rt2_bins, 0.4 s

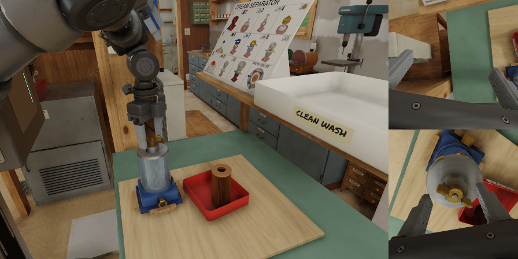R 455 -200 222, 0 0 -100, 77 64 0, 64. L 563 24 505, 49 15 -86, -33 -88 -34, 110. Base. Camera 351 -792 521, 34 84 -42, 92 -38 -3

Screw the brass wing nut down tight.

0 129 128 128 128 128 128 107 128 128 128 128 128 128 0 128 128 128
